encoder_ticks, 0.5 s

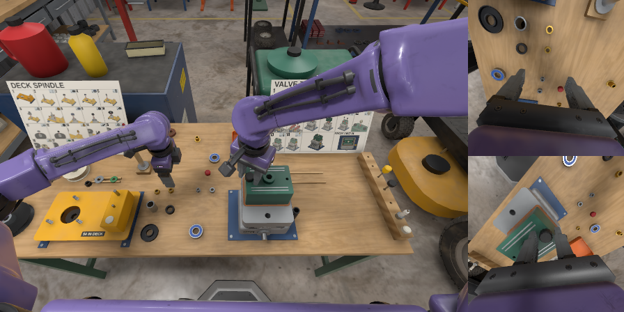R joints 153 -5 33 111 -2 -52 86, 413 -38 240, 0 0 -100, 49 87 0, 34. L joints 79 53 90 105 -68 -100 -5, 486 212 132, 0 0 -100, 100 2 0, 80. Torso joints 808. Base. Camera 123 1 715, 60 1 -80, 1 -100 0
3786,1995,2428,3315,2023,1458,3031,34,2943,2650,3073,3248,1275,907,1992,80,808,0,0,2048

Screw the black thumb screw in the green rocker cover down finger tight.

3750,2048,2463,3315,1930,1434,2846,34,2943,2648,3072,3246,1275,907,1992,80,808,0,0,2048
